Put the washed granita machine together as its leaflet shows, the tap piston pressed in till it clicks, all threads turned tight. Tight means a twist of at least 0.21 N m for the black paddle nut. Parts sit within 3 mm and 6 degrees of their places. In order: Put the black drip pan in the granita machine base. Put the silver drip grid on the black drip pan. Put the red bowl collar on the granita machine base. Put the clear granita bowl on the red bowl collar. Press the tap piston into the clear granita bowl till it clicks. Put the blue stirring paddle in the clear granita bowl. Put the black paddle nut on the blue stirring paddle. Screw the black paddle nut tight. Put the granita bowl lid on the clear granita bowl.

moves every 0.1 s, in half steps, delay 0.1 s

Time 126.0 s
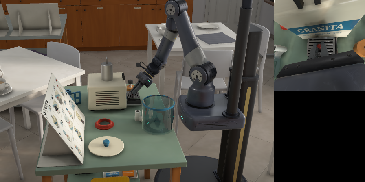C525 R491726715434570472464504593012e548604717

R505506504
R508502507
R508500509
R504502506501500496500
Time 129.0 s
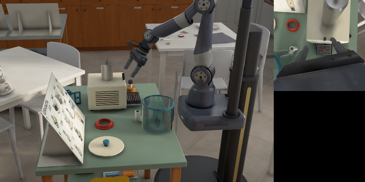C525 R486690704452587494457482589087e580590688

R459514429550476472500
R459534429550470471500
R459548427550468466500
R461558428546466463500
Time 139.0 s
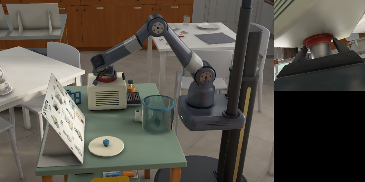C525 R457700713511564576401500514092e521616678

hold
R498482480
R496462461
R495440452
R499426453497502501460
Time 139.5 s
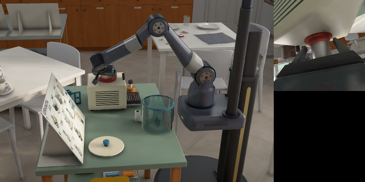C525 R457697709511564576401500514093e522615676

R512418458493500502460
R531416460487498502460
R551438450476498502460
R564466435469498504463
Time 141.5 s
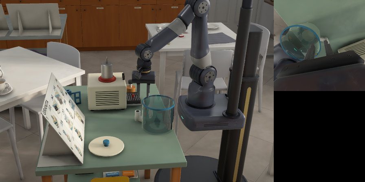C525 R506699648500600500400500506033e569592678

R499518497
R499538497
R501550498
R500552500
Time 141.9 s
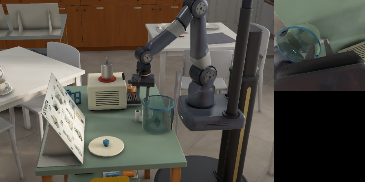C525 R506704647500600500400500506033e566592677

R500548500
R501536503
R501520503
hold
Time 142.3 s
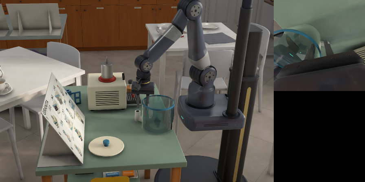C525 R506714647500600500400500506033e559594674

hold
R502498501499498502467
hold
R500498500500500500500
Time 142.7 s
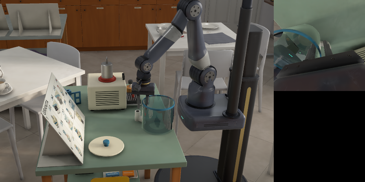C525 R506714647500600500400500505024e559595673

hold
hold
R501500503
hold
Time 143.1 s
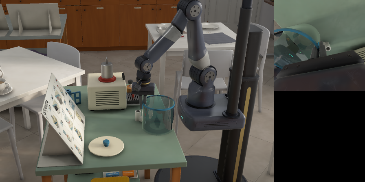C525 R506714647500600500400500505005e559595673

hold
R497470509500508500500
R492438523500520500500
R483414543500538500500
R475404561500554500500
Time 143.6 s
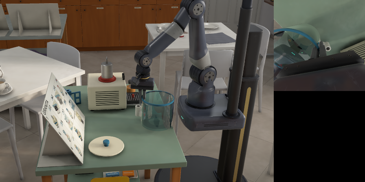C525 R505706650500600500401500516005e563593676

R470402570499562497500
R469408572499564497500
R469412574500568500500
R469414574502568501500
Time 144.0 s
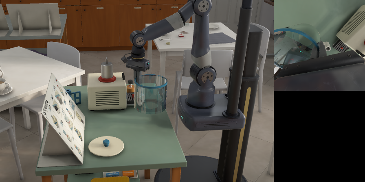C525 R498686665500600499419501559005e572591683

R469416574500566500500
R469418574500566500500
R469418574500566500500
R469420574501566498500
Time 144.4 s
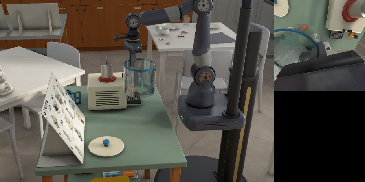C525 R492668681499600500458500591005e575590685

R469424574500564500500
R469426572500564500500
R469426572500566500500
R469430572498566499500
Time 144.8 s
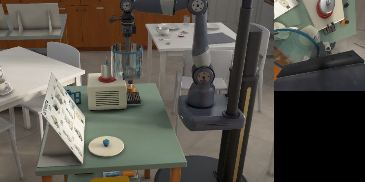C525 R485651696500600501506499600005e570591687

R469434572497564501500
R469438574499564502500
R469450572500564500500
R470466570500564500500
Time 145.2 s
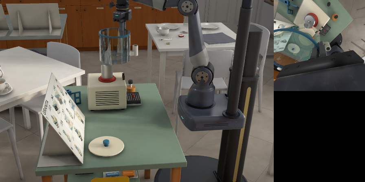C525 R478638712500600500553499585005e560594692

R476508559499552502500
R483548545499540502500
R492562523499522502500
R498556506
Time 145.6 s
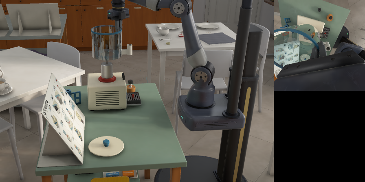C525 R473643724501600501580499560005e552597697

R503530499
R503508499
hold
hold
R500514500497496501500
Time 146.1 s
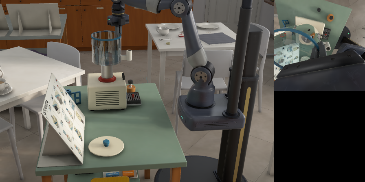C525 R473649724500600501580499559005e553597697

R498532499496494501500
R498548499497494501500
R500554500
R503556499
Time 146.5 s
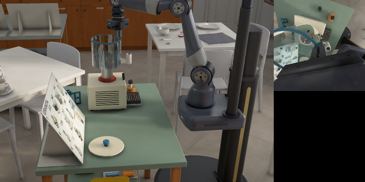C525 R472656724501600500578500562005e552597697

R503554499497500501500
R503544499
R502532501
R502514501
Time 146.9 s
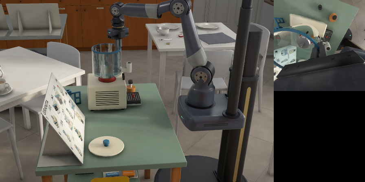C525 R472668724501600500578500562005e551597697

hold
hold
R501496498
R501500498
R500506500
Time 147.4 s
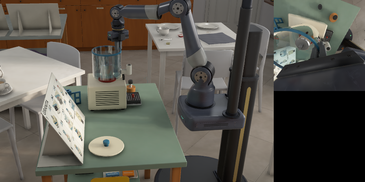C525 R472670724501600500578500562005e551597698

R500508500
R502506501
R503506499
R503506499
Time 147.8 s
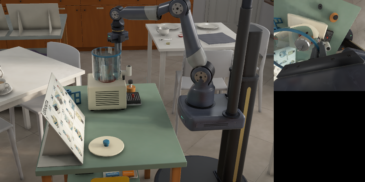C525 R472672724501600500578500562005e551597698

R500506500
R500506500
R500506500
R503506499
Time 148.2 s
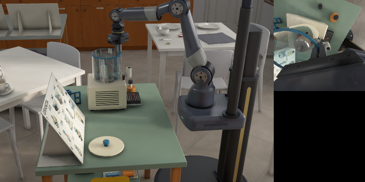C525 R472674724501600500578500562005e550598698

R503508499
R502506501
R500502500
R502498501497500501500
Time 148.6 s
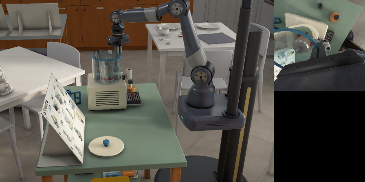C525 R472676724500600500578500562005e550598698

hold
hold
R501500498500500500516
hold
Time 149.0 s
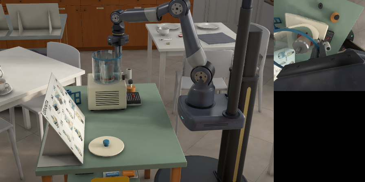C525 R472676724500600499578501562005e550598698

hold
R502500501
hold
hold
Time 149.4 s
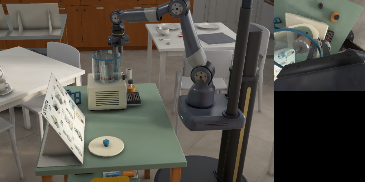C525 R472677724500600499578500562021e550598698

R502470501
R503440503500500500529
R515430524503496503500
R529442550507492504500
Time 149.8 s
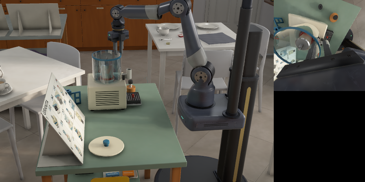C525 R472669725500600500578501563031e551597698

R541478571508488507500
R548522584510484508500
R545556579512486508500
R539574570509488510500
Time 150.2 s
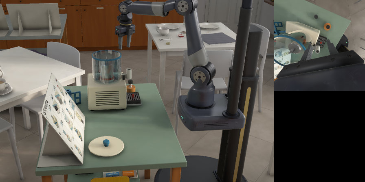C525 R480666738495600505572501569050e558595699

R532588555508490507500
R524598542507492504500
R516604527505494504500
R513606519
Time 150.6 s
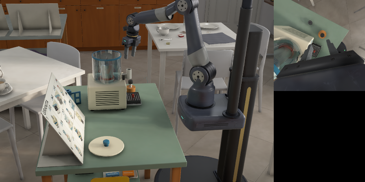C525 R487687751489599510566500575050e560595702

R508606513501498503500
R506602508
R505586504502500501500
R504564501
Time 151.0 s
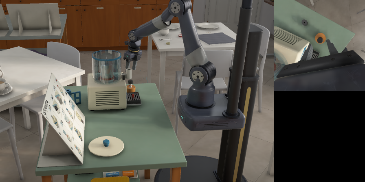C525 R489710754487599510565500576050e552599709

R500532500
hold
hold
hold
R501512498
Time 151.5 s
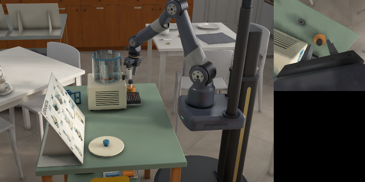C525 R489716754487599511565500576050e548602712

R499526497
R498536499
R500538500
R500532500
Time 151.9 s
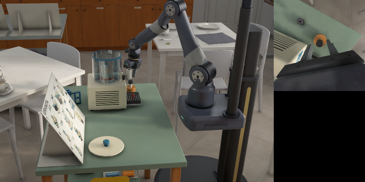C525 R488721754487599511565500576050e546603713

R503524499
R503514499
hold
hold
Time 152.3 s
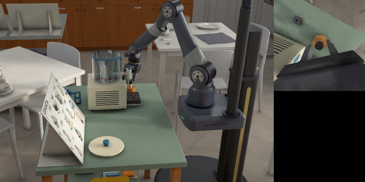C525 R489727754487599511565500576050e543606715

R500498500500500500460
R500498500500500500460
R500500500500500500460
R501500498500500500460
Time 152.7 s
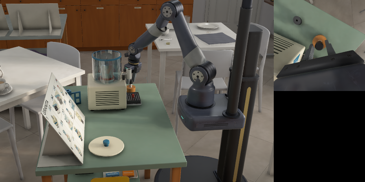C525 R488727754487599511565500576036e543606715

hold
hold
hold
hold
R502466501
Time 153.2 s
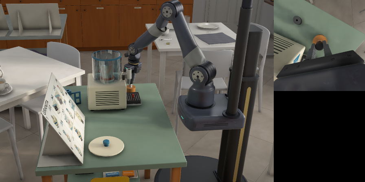C525 R488727754487599511565500576026e543606715

R501430498500498500500
R501402485500488500500
R500392468500476500500
R497386453500462500500
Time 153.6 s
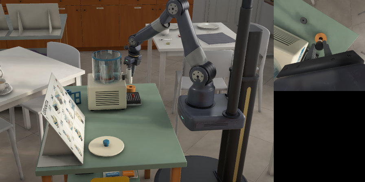C525 R488711752486599511561500580026e549601710

R497390440500450500500
R497396429498442499500
R497400423498436499500
R495406420500432500500
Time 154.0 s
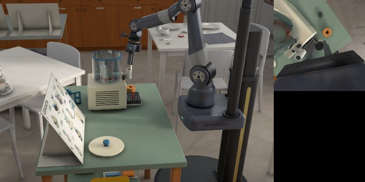C525 R488688738483598505527500596026e563594699

R498412419500432500500
R499432422498434499500
R498456425498438499500
R497496446498456499500
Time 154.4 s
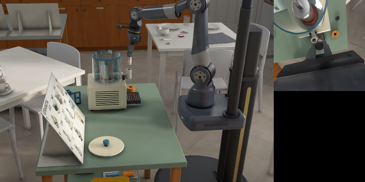C525 R487671721483598496477500597026e572591692

R498532474500478500500
R501530492500492500500
R501512498
hold
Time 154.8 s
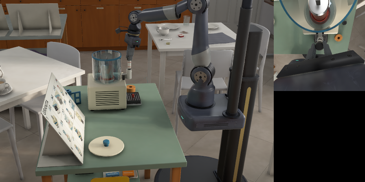C525 R487675716484599494462500593026e572591691

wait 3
R500500500
R498504499499500502500
R498508499
R500510500
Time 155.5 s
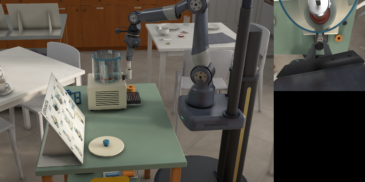C525 R487675715483598493462500593026e572591691

R500510500
R500510500
R500510500
R500508500
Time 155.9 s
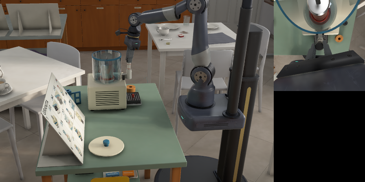C525 R486678715483598493463500593026e571591691

R502506501
hold
R500500500
hold
hold
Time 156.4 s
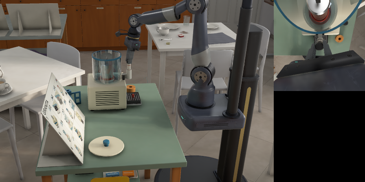C525 R486679715483598493463500593026e571591691

R502510501
R502522501
R500528500
R500528500
R500524500
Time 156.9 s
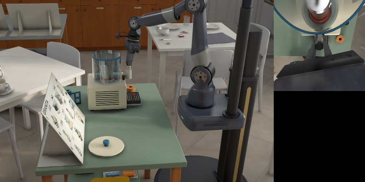C525 R486683715483598493463500593026e569591692

R500518500
R502514501502500501500
R500512500
R500510500
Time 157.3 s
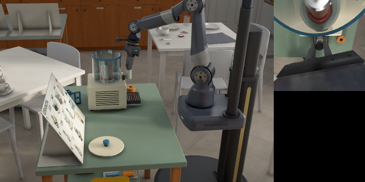C525 R486687715483598494463499593026e567592692

R500510500
R500516500
R498518499
hold
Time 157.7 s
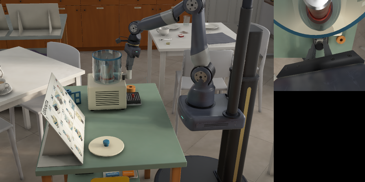C525 R487688715482598494463499593026e567592693

hold
hold
R497512501
R497508501
hold
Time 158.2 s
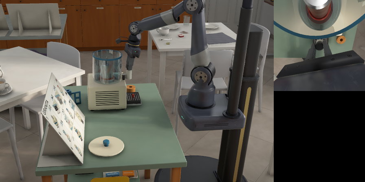C525 R487689715483598494462499593026e567592693

R500508500
R500506500
R500502500
hold
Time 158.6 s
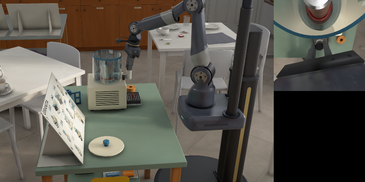C525 R487689715483598494462499593026e567592693

R500502500
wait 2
R500494500
R500484500
R500478500
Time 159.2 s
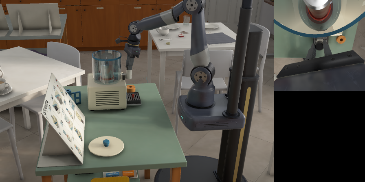C525 R487688715484598494463500593026e567592693

R500478500
R501484503499502502500
hold
hold
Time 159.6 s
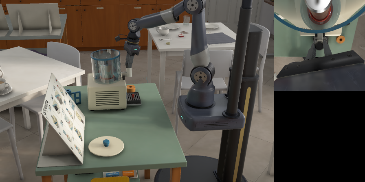C525 R486685715484598493462500593026e568592692

hold
R504506501
R504516501
R504518501
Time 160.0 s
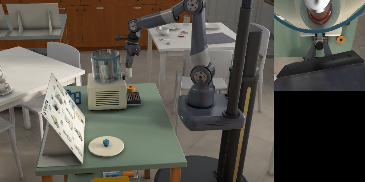C525 R486686715483598493463500593026e568592692

R501516503
R499514502
R498514499
R498520499
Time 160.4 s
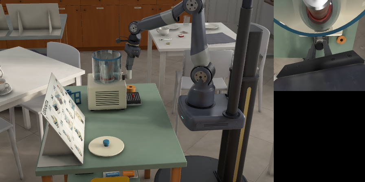C525 R486688715482598493463500593026e567592693

R498524499
R496524499
hold
hold
